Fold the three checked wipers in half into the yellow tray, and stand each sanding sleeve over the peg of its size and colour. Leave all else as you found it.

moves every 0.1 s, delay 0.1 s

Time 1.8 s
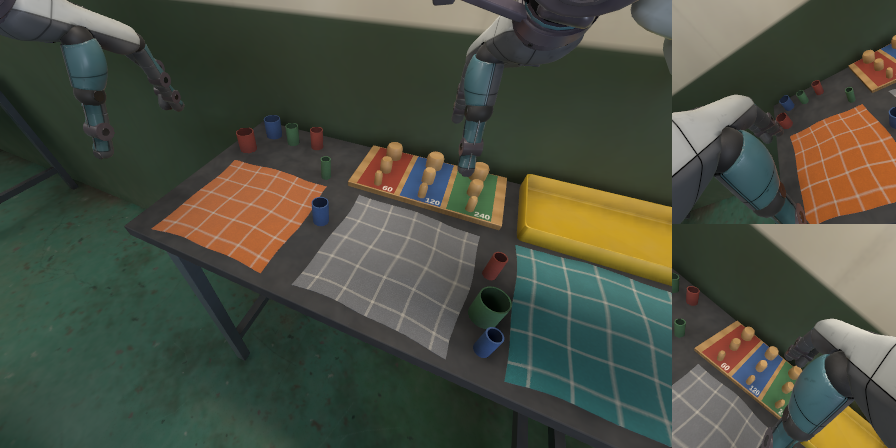C546 R550553348500600500526500597119t521486652i530630654m506630655e643527273 L429550352501600500475500403119t521514652i530370654m506370654e344564279 E515546

hold
R500497500e498507502 L500497500e497492497
R500490500e495515506 L500491500e492478492
R500482499e491516508 L500482499e489465489
R500476499e489512508 L500476499e490459489
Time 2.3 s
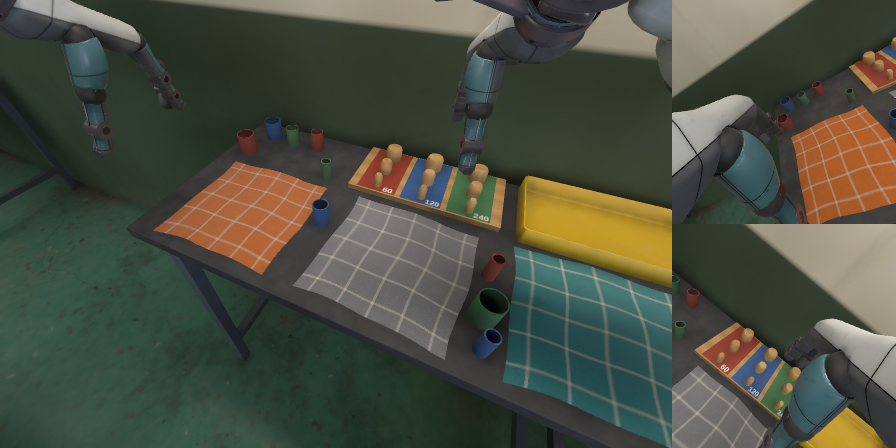C546 R550552349500600500526500597119t521486652i530630654m506630655e642535275 L430549353500600500475500403119t521514652i530370654m506370654e342559277 E515547

R499472499501500499500e487507508 L500471499e492458491
R499474500e488502507 L500474500e494464493
R500478501e490498505 L500477500e496470494
R500480501e491497503 L500480501e497474495
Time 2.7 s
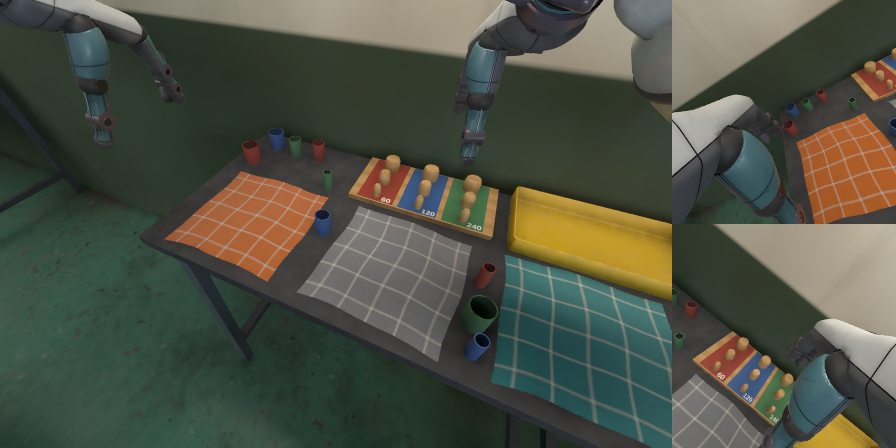C546 R550550351500600501526499597119t521486652i530630654m506630655e637546280 L430548355500600500475500403119t521514652i530370654m506370654e340553277 E515546

R500479501e490497504 L500479501e498474496
R500479500e488499505 L500478500e498474496
R500483500e488503504 L500481500e498475495
R500490500499500500500e488508503 L500489501e497479493
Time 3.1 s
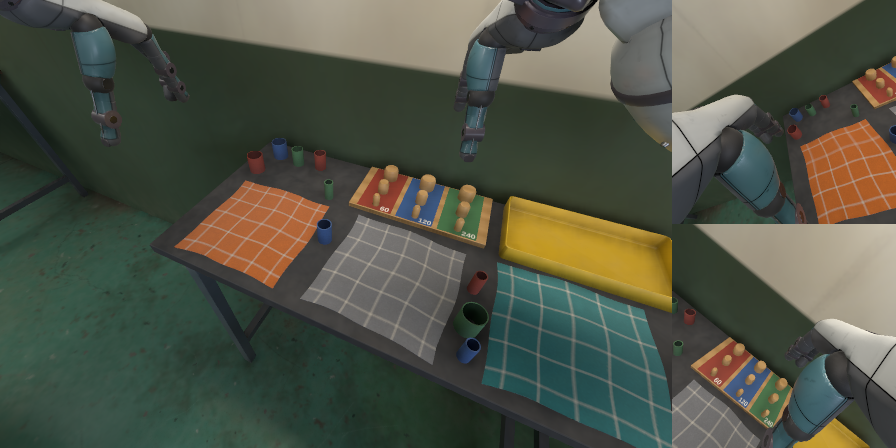C546 R551551354500600501526499597119t521486652i530630654m506630655e633556284 L431548357500600500475500403119t521514652i530370654m506370654e340551278 E515547

R500498501e489512503 Le497488495
Re494509502
hold
L500499500
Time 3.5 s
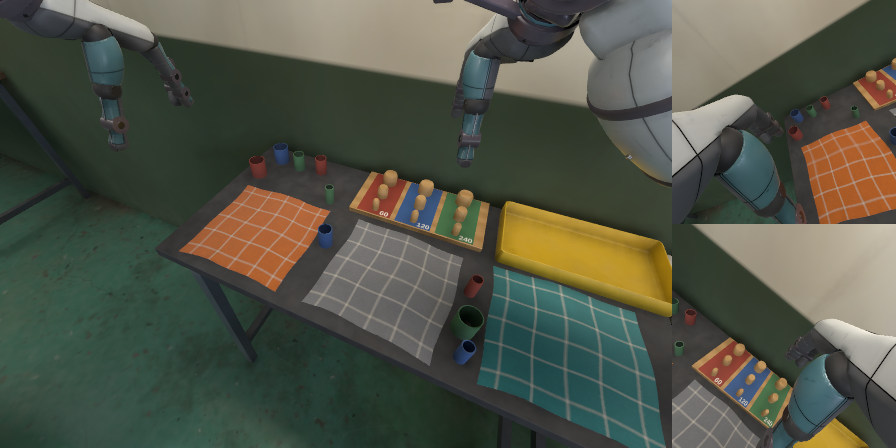C546 R551554354500600500526500597119t521486652i530630654m506630655e630562285 L431550358500600500475500403119t521514652i530370654m506370654e339551277 E515547

hold
E496500
E477501
E446503
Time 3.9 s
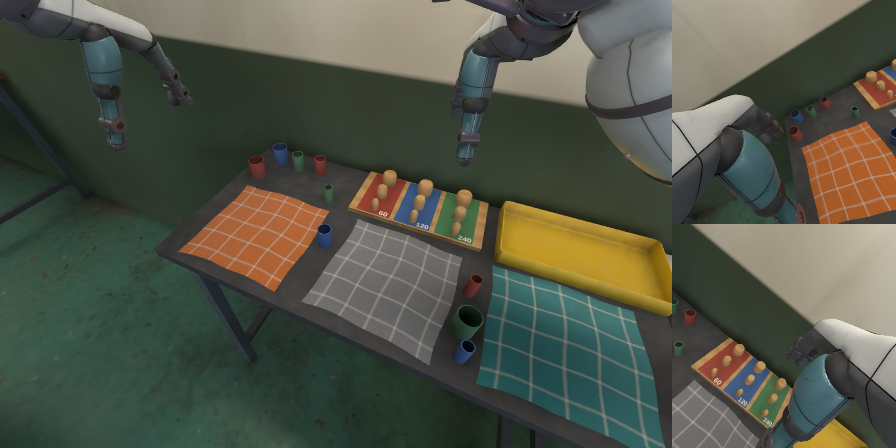C546 R548554355500600500524500597119t521486652i530630654m506630655e629562288 L428550357501600500478500403119t521514652i530370654m506370654e338551273 E514547

E412504
E385505
E373506
E377506
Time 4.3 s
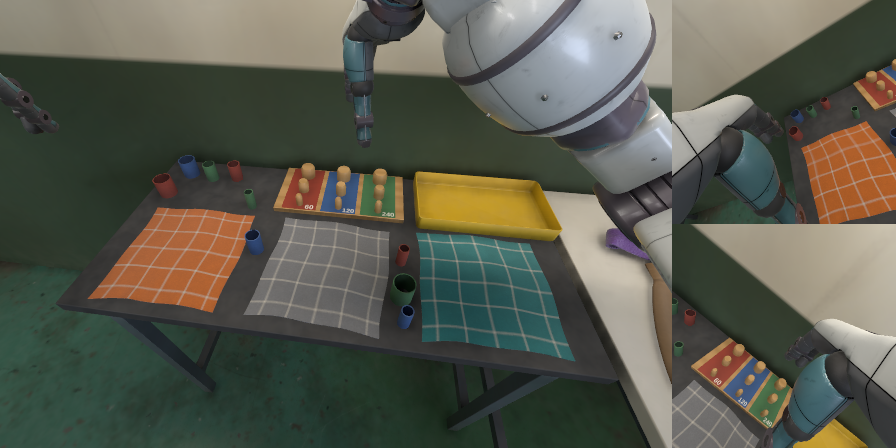C547 R493553363500600500481500598119t521486652i530630654m506630655e594561336 L383550315501600500520500402119t521514652i530370654m506370654e336550201 E489548

E399505
E434503
hold
hold
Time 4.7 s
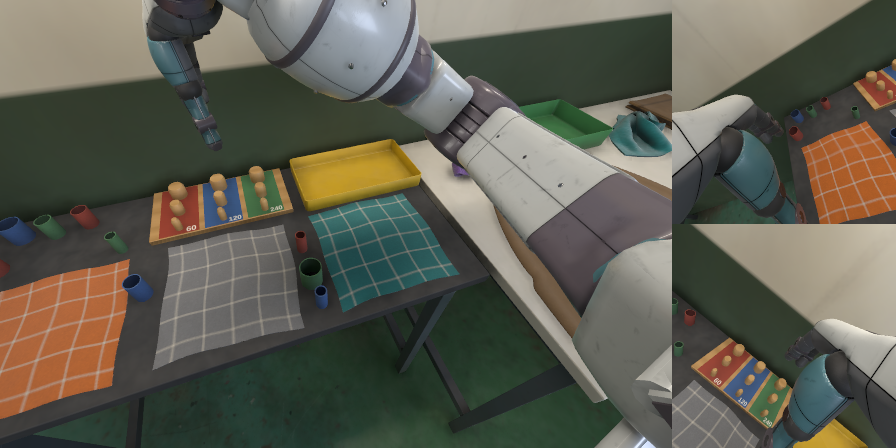C548 R448553352500600500449500586119t521486652i530630654m506630655e552561361 L361550268500600500552500415119t521514652i530370654m506370654e356550146 E469549

hold
hold
hold
hold
R506500501t500501500i500499500m500499500e508497501 L508500505t500499500i500501500m500501500
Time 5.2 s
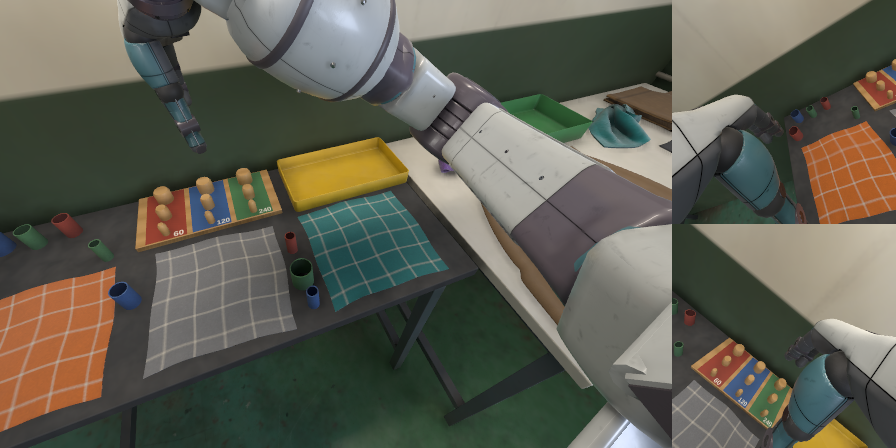C548 R446553351500600500447500585119t521486652i530630654m506630655e551561361 L361550266500600500554500416119t521514652i530370654m506370654e357550144 E468549

R513500502t500504501i500496501m500495500e518493502 L518500510500501500500t500496501i500504501m500505500
R519500503t500507501i500493501m500492500e528487503 L527500516500502500500t500493501i500507501m500508500
R523501504t500510501i500491501m500490500e535483503 L533500519t500491501i500509501m500510500
R527501504t500511500i500490500m500489500e541482501 L537501522500502500500t500489500i500510500m500511500e491517548
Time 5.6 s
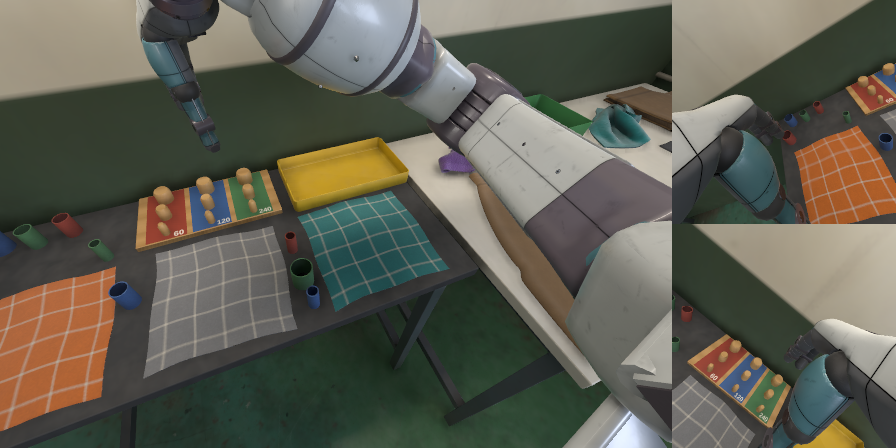C548 R453553352500600501447500585108t522494653i530622655m506623654e561555363 L371549272501600501552500415108t522507653i530378655m506378654e354557157 E468549

R529501504t500511500i500490500m500489500e543481499 L540502523t500489500i500510500m500511500e492504544
R529501504t500511500i500490500m500489500e546477497 L540503523499502500500t500489500i500510500m500511500e492493539
R529502504t500511500i500490500m500489500e547475495 L541503523500503500500t500489500i500511500m500511500e494491539
R529503504t500511500i500489500m500489500e543484492 L541503524500503499500t500489500i500511500m500511500e494489539
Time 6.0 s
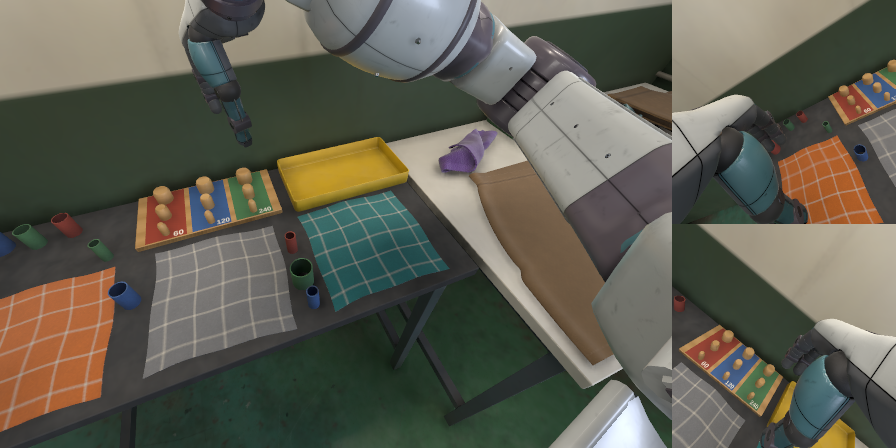C548 R466554354500600501447499585081t522507653i530609655m506609654e580546362 L388550283500600500550500413082t522493653i530391655m506391654e350557175 E468549

R529504504t500511500i500490500m500489500e537496491 L540504524500503499500t500488500i500510500m500511500e495487538
R528504504t500511500i500489500m500489500e534501490 L539505524t500489500i500510500m500511500e496487538
R528504504t500502500i500499500m500499500 L540506523500502499500t500498500i500502500m500501500e498485538
R528505504t500511499i500492499m500496499 L540506523500503499500t500489499i500508499m500504499e500488540
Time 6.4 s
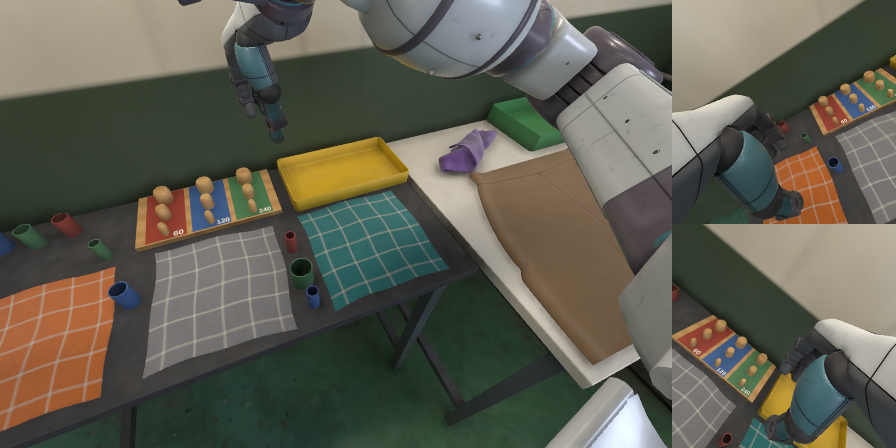C548 R478555356500600501447499585058t522519653i530597655m506597655e596545358 L405552293500600500547500412058t522481653i530403655m506403655e349551192 E468549

R529507504t500499500i500498500m500498500 L540507523501503500500t500501500i500502500m500502500e502487541
R528507504t500502500i500496500m500496500 L540507523501503500500t500498500i500503500e504488542
R528507504t500506500i500495500m500497500 L540508523500503499500t500493500i500506500m500503500e506486542
R528508504t501517497i500489498m500495499 L539509523500503499500t500499500i500501500m500501500e508491543
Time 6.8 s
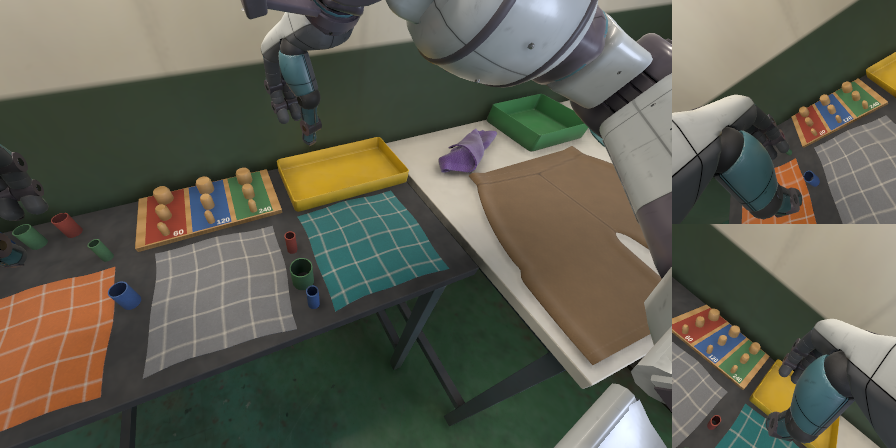C548 R490558358500600500447500585051t522522653i530593655m506594654e611545351 L422556303500600500543500410051t522478653i530407655m506405654e350545211 E468549

R528509503t500501500i500499500m500499500 L539510523501503500500i500499500e511494544
R527510503t500494500i500505500m500501500 L540511523501503500500e511487541
R527511504t499490502e533501478 L540512522500503499500e514487541
R528513504 L539513522500503499500t500501500
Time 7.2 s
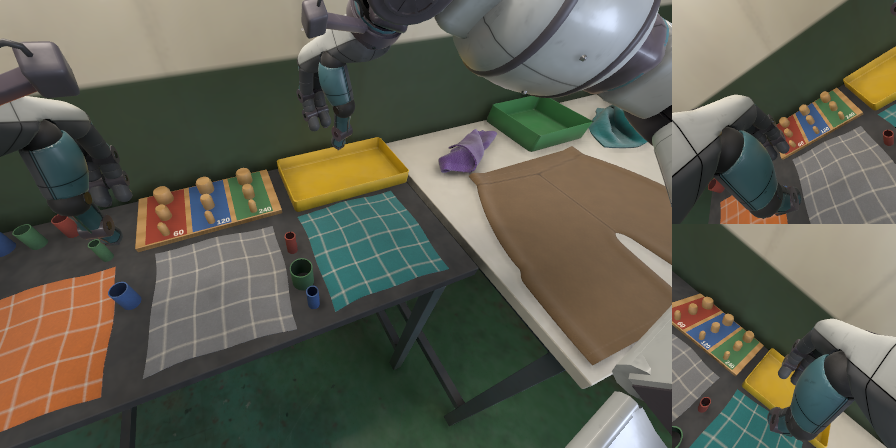C548 R502563359500600500447500585049t522524653i530593654m506594654e625545343 L439560313500600500539500408051t521478653i530406655m506406654e355540230 E468549

R527513504 L538514522500503499500
R526514503 L538516522500504500500
R526515503 L537516522501504500500e521507538
R526516503 L537518522501503500500e522507536
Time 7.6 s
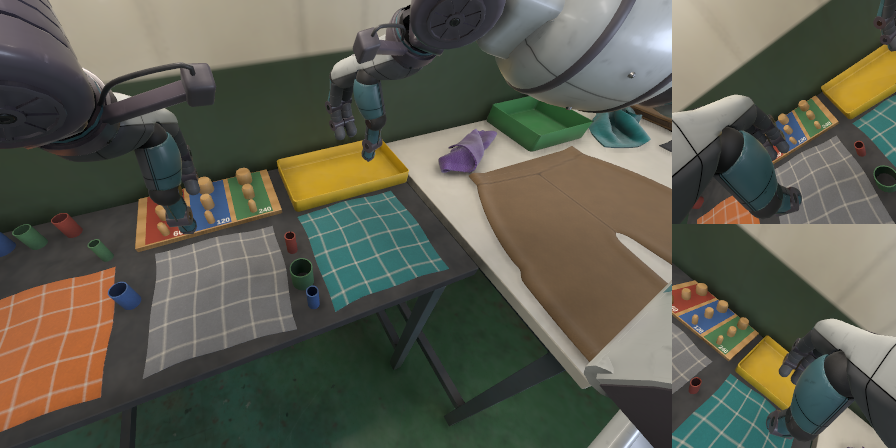C548 R513569361500600500447500585052t521522654i530594654m506594654e639542332 L456567323500600499534499406052t521478653i530406655m506406654e364543248 E468549

R526518503499500501500 L537519521501503500500e523509534
R525520503 L537521520501504500500e524512532
R524521503 L536523520500504500500e524513530
R523522503 L535524520500504499500e524514527
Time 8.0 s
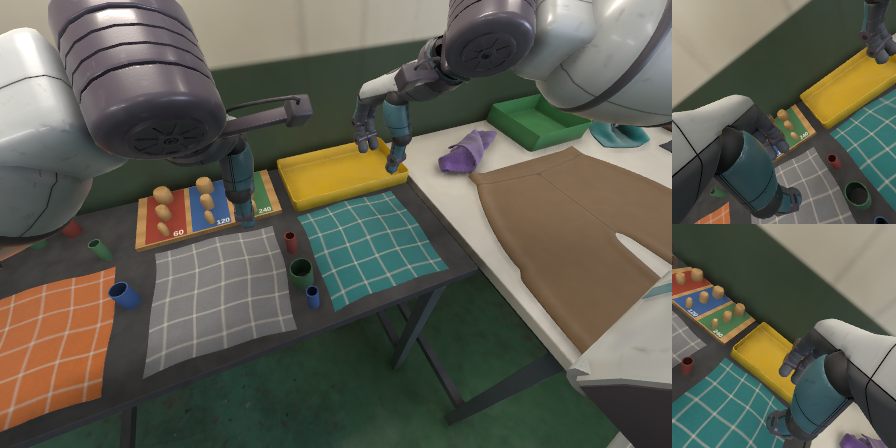C548 R524577362500600500447500585052t521522654i530594654m506594654e651536319 L471576332500600499529499404052t521478653i530406655m506406654e375548263 E468549

R523524502 L534525519501504499500e524514524
R522526502 L533528517501504500500e523514522
R521527502 L531529517501504500500
R519530502 L529532516501504499500
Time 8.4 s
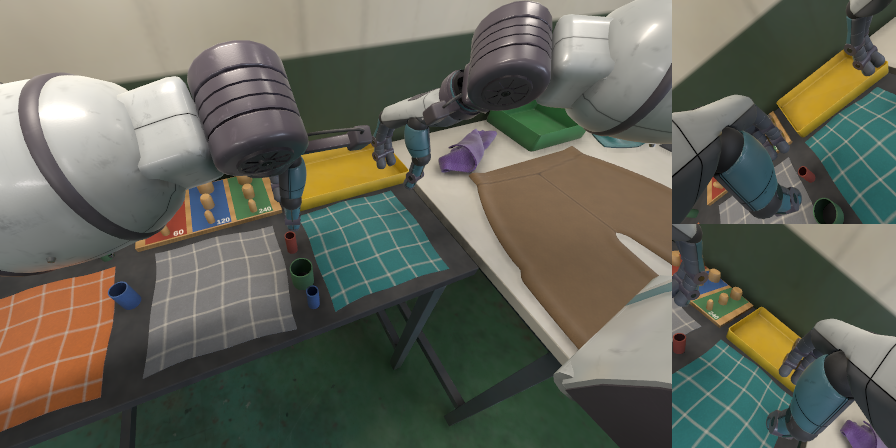C548 R533588363500600500447500585052t521522654i530594654m506594654e658529309 L486588341499600499524499403052t521478653i530406655m506406654e385554273 E468549

R517534501 L527535515501503499500
R513538501 L522539512e517521509
R510541501 L516541509e513521505
R507539501 L512540506e511521502
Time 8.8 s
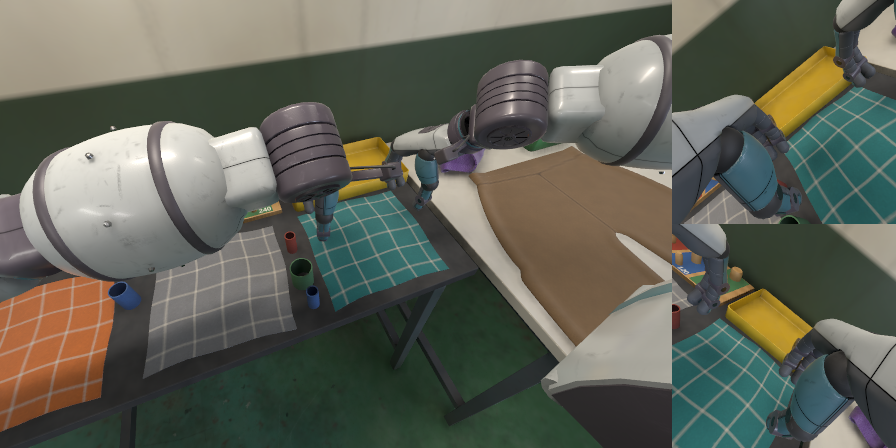C548 R539604364500600500447500585052t521522654i530594654m506594654e661526305 L495604346500600500521500402052t521478653i530406655m506406654e393563278 E468549

R506535500 L508536504e507520499
R504527500 L506528503e505515498
R502520499 L504520502
R501510500 L503510500
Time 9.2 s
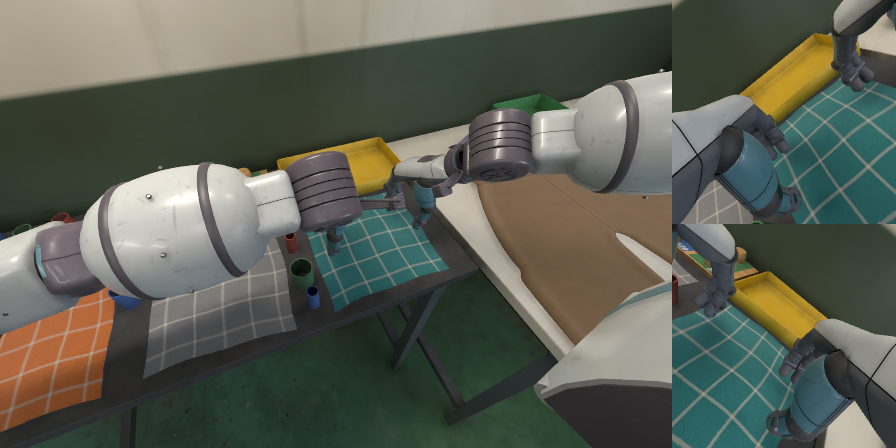C548 R541617364500600500447500585052t521522654i530594654m506594654e660528306 L498617348500600500521500402052t521478653i530406655m506406654e396570277 E468549

hold
R500500500 L500500500500500500500
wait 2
R501502500 L500502501
R501504500 L500504502
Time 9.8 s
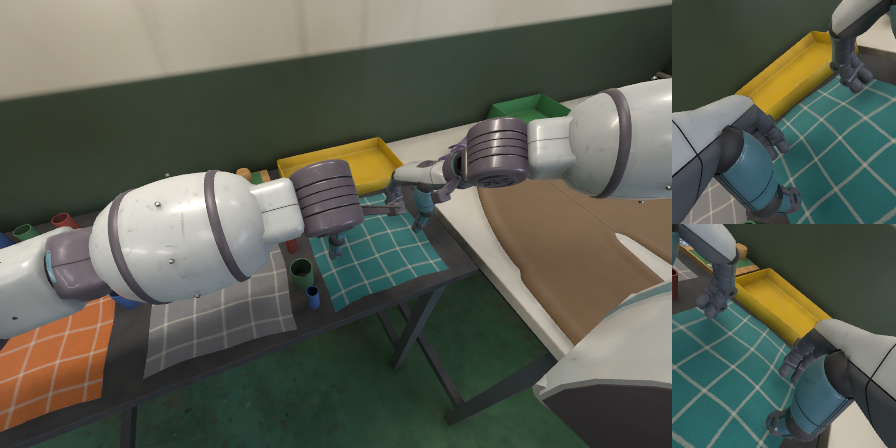C548 R541618364500600500447500585052t521522654i530594654m506594654e660528306 L499618348500600500521500402052t521478653i530406655m506406654e396570277 E468549

R502506500 L501507502
R502508500 L501508502
R502510500 L501510502
R501510500 L501510501
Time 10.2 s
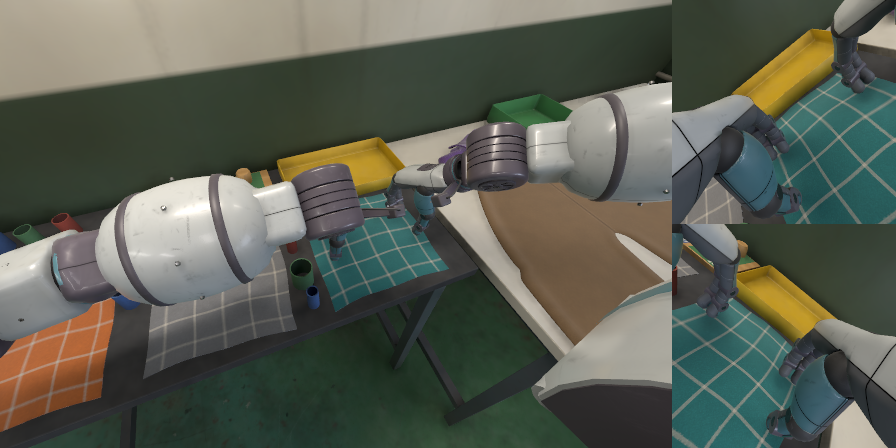C548 R542621364500600500447500585052t521522654i530594654m506594654e660529306 L499620349500600500521500402052t521478653i530406655m506406654e397572277 E468549

R500510500 L501510501
R500509500 L500509500
R501507500 L500507500
R501505500 L499505500
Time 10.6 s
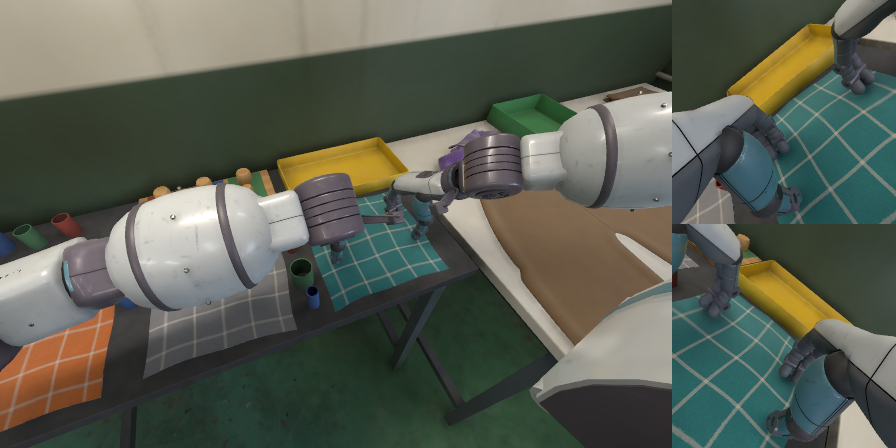C548 R542625364500600500447500585052t521522654i530594654m506594654e659530307 L499625349500600500521500402052t521478653i530406655m506406654e397575277 E468549

hold
hold
L500501500
Lm500499500
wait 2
R500501500 L500502500501500500500e499497501
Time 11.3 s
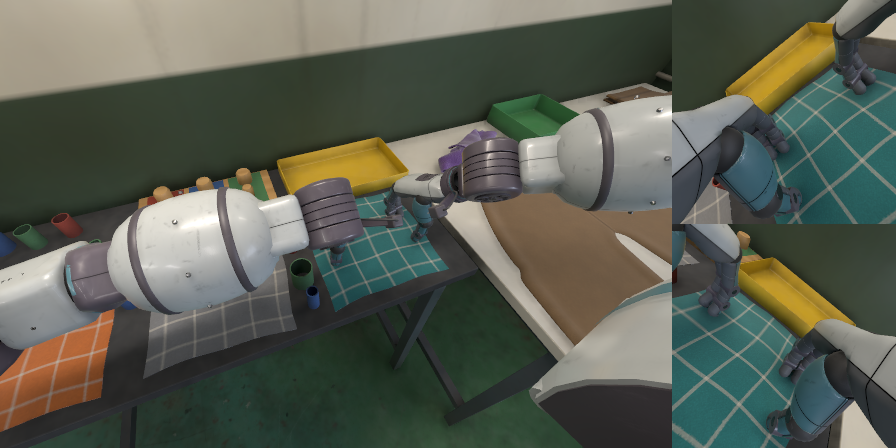C548 R542626364500600500447500585052t521522654i530594654m506594654e659530308 L499625349500600500521500402052t521478653i530406655m506406654e397575276 E468549

R500502500 L500502499502500500500m499499501e498498500
hold
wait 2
Rt500506499i500497500m500497500 Lt500497500i500504500m500504500
Rt500508499i500496500m500496500 Lt500496500i500505500m500506500
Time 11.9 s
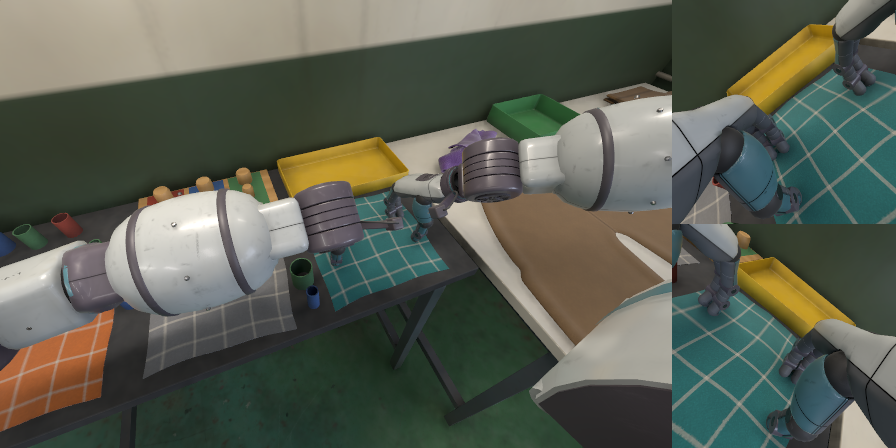C548 R542626364500600500447500585052t521522654i530594654m506594654e659530308 L499625349500600502521502402052t521478653i530406655m505405655e397574277 E468549

Rt500507500 Li500505500
Ri500496500m500496500 Lt500496500i500505500m501506500
Rt500503500i500496500m500496500 Lt500496500i500505500m501506500
Rt500504500m500496500 Lt500495500i500505500m500506500
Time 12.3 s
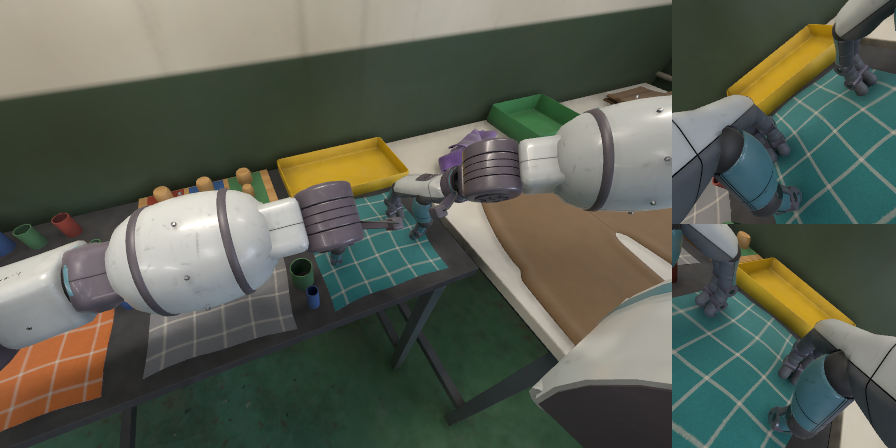C548 R542625364500600500447500585041t521529653i530590654m506590654e659530308 L499625349500600502521502402044t522476653i530412655m506411655e397574277 E468549

Rt500504500i500496500m500496500 Li500505500m500506499
Rt500505500i500496500m500496500 Lt500495500i500505500m500507499
Rt500506499m500495500 Lt500495500i500505500m500506499
Rt501506499i500496500m500495500 Lt500495500i500506500m500505500
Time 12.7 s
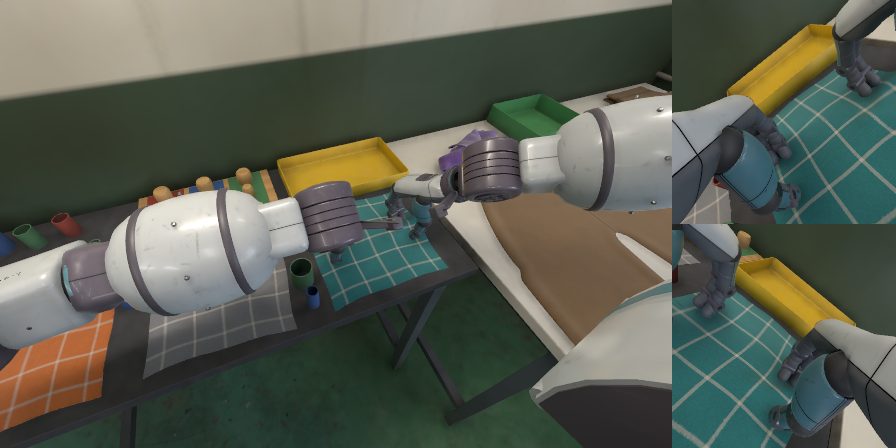C548 R542625364500600500447500585035t521530654i530585654m506586654e659530308 L499625349500600502521502402035t522473653i530418655m506418654e397574277 E468549

Rt501506499i500496500m500495500 Lt500494500i500506500m500505500
Rt500504500m500495500 Lt500493500i500506500m500505500
Ri500495500m500495500 Lt500492500i500506500m500505500
Rt500502500i500495500m500495500 Lt500491499i500506500m500505500
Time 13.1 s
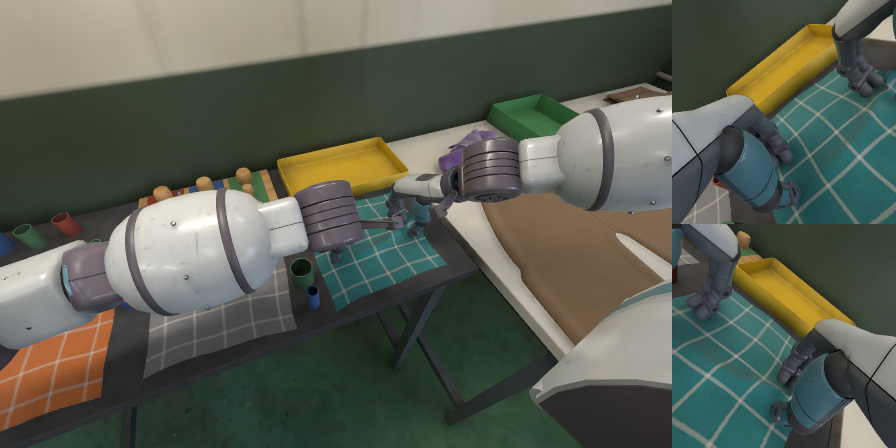C548 R542625364500600500447500585024t521536653i530582655m506580654e659530308 L499625349500600501521501402027t522472654i530425655m506424654e397574277 E468549

R500501500500500500500t500504500i500494500m500495500 Lt500489499i500506500m500505500
Ri500493500m500495500 Lt500490499i500506500m500505500
Rt500504500i500493499m500495500 Lt500490499i500507499m500505500
Rt500504500i500497499m500495500 Lt500491499i500508499m500505500
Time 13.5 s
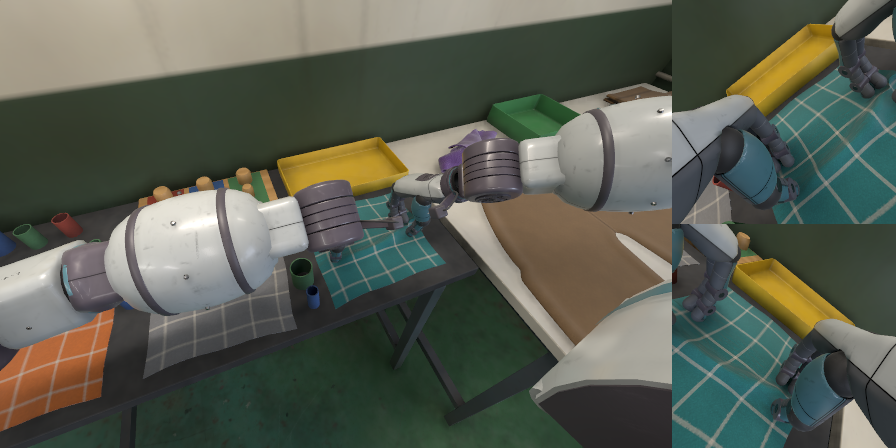C548 R542625364499600501447499585016t522540653i530579656m506574654e659530308 L499625349500600502521501402014t522464654i530431656m506430655e397574277 E468549

Rt500504500i500499499m500495500 Lt500492499i500508499m500505500
Rt500505500m500495500 Lt500492499m500505500
Rt500505500m500495500 Lt500494499i500503499m500505500
Rt500506500m500494500 Lt500495499i500503499m500501500
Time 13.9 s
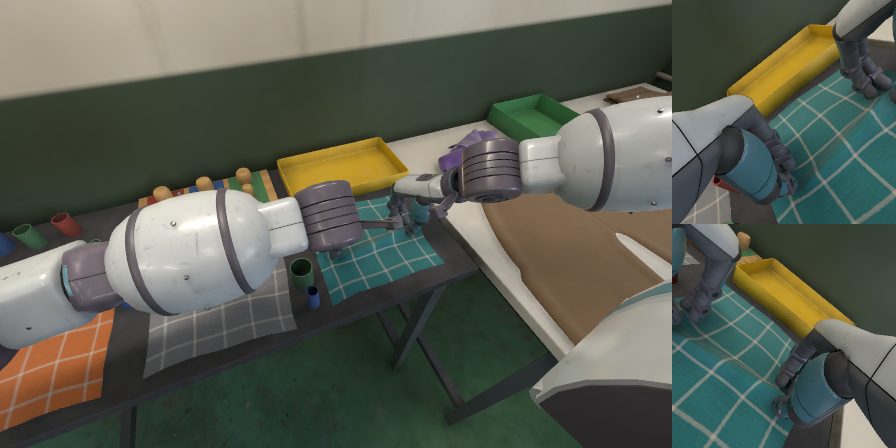C548 R542625364500600500447500585010t522542654i530577655m506569655e659530308 L499625349500600502521502402004t522461654i530438655m506435655e397574277 E468549

R500502501t500507499m500498499 Lt501484496i500508497m500503498
Rt500508499m500499499 Lt502473491i499514494m501506496
Rt500508499 Lt503466487i499518492m501509495
Rt500507498i500497499m500497499
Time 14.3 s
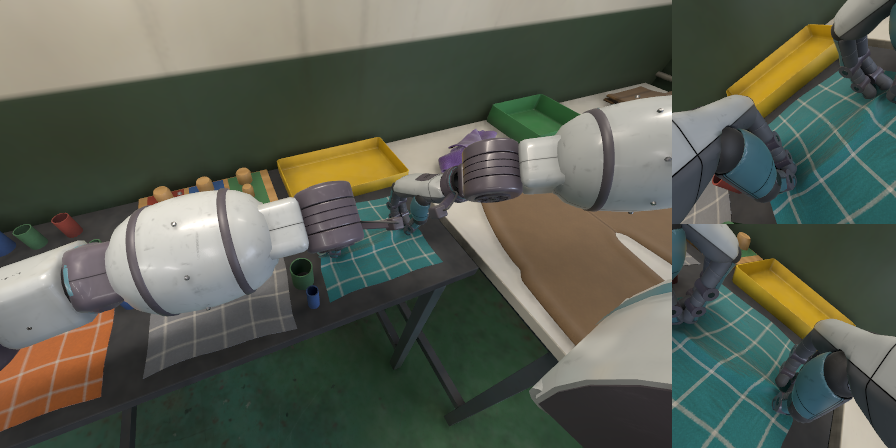C548 R542625364500600500447500585006t522546654i530577655m506568655e659530308 L499625349500600502521502402000t521454653i529444652m506439653e397574277 E468549

Rt501518494i500489497m500492497
Rt503528488i500482494m501487495
Rt503528487i499482493m501487494
Ri499484494
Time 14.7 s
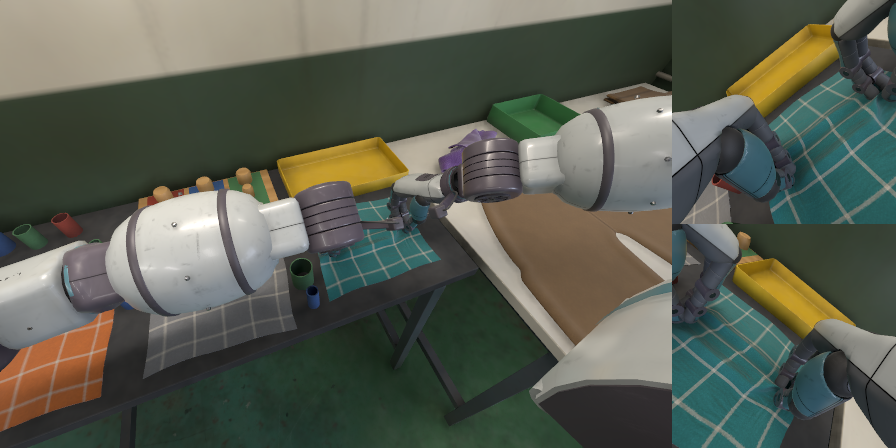C548 R542625364500600500447500585000t522551653i530572653m506567655e659530308 L499625349500600502521502402000t520454653i529443653m506439653e397574277 E468549

Lm500507496
hold
hold
Lt505471488
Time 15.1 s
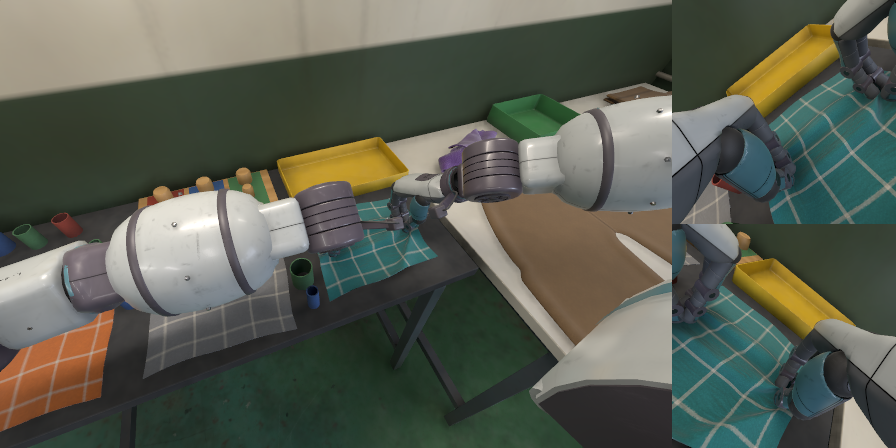C548 R542625364500600500447499585000t522552652i529572653m506567655e659530308 L499625349500600502521502402000t520454653i529443653m505440653e397574277 E468549

Lm501507497
hold
L499501501
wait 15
R501499500 L499499500
R501497500 L499497500
R501494500 L499493501
R500491501 L500491501
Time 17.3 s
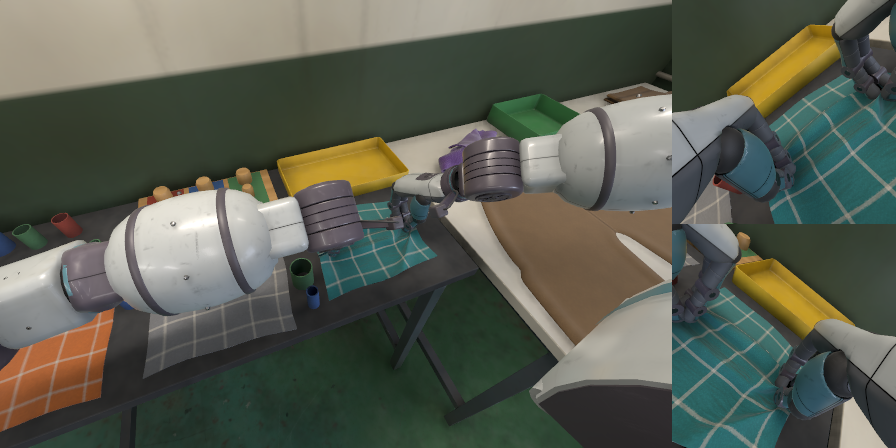C548 R542625364500600500447500585000t523553652i529572653m506562653e659529307 L499624349500600502521502402000t520454653i529443653m505440653e397574277 E468549

R500489501 L500489500499500500500
R500489500 L500489500
R500488500 L500489500
R500489500 L500490500499500500500
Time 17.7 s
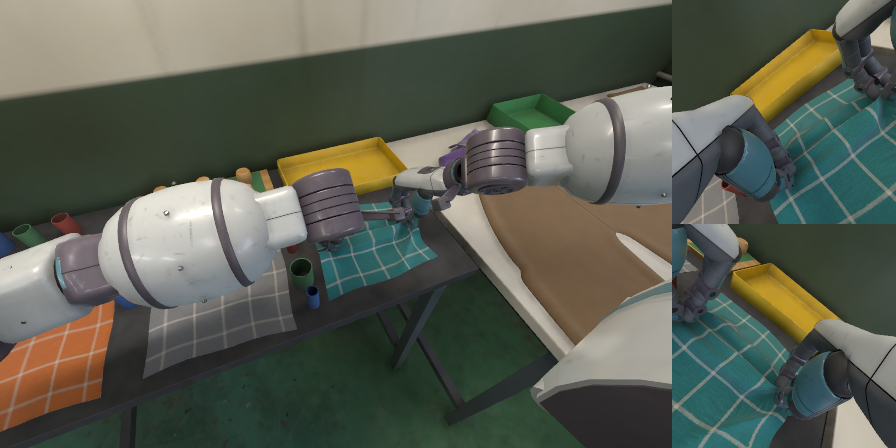C548 R542620364500600500447500585000t523553652i529572653m506561652e660528306 L499620349500600501521501402000t520454653i529443653m505440653e397572277 E468549

R500490500 L499490500
R500491500 L499491500
R501493500 L499493500e500493502
R501495500 L500495500
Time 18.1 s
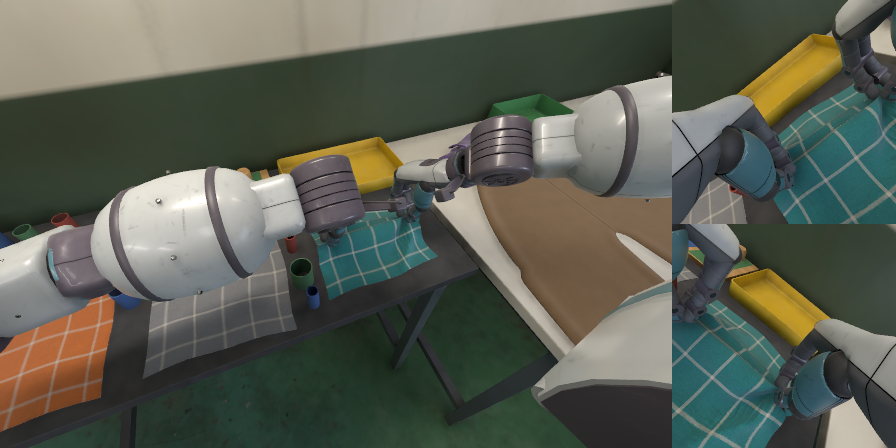C548 R542616364499600500447500585000t523553652i529572653m506561652e661526305 L499616349500600500521500402000t520454653i529443653m505440653e396569278 E468549

hold
hold
hold
hold
R500494500 L499494500
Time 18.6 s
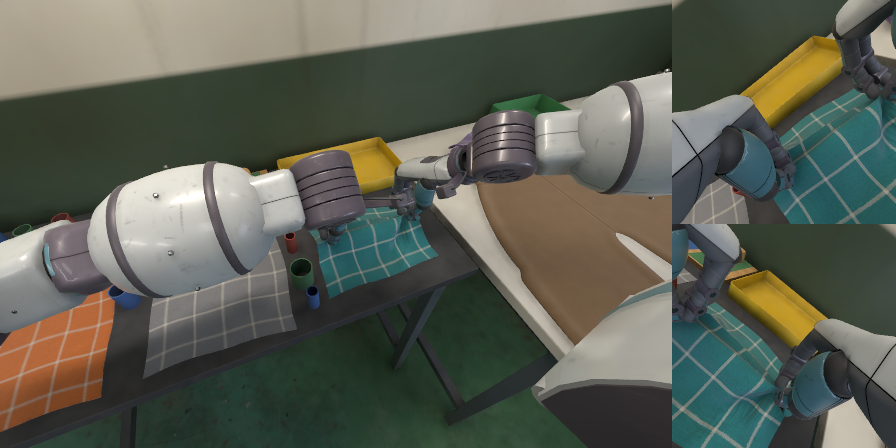C548 R542615364500600500447500585000t523553652i529572653m506561652e661526305 L499615349500600500521500402000t520454653i529443653m505440653e396569278 E468549

R500488500 L500488500
R500482500e502499495 L500482500
R500478500 L500479500
R501475501 L500475500e500484505
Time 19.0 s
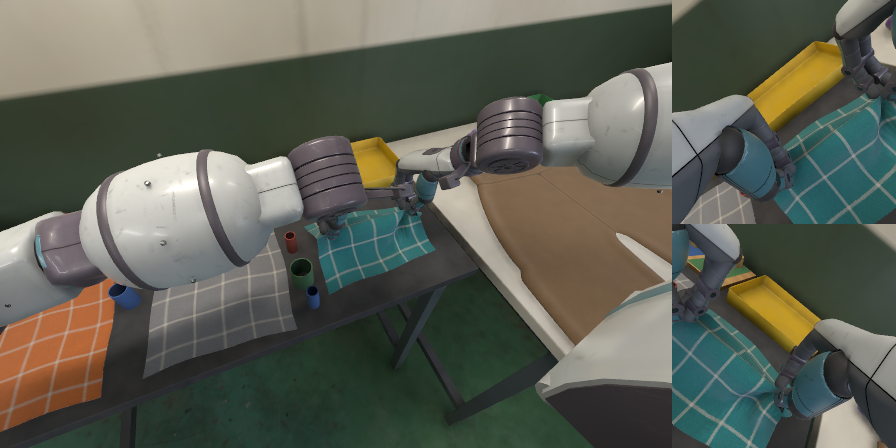C548 R542608364499600500447499585000t523553652i529572653m506561652e662525302 L499608349501600500521500402000t520454653i529443653m505440653e396566279 E468549

R501474501 L500474499
R500473501 L500473500
R500474501 L500473500
R500474502 L499473501500500501500
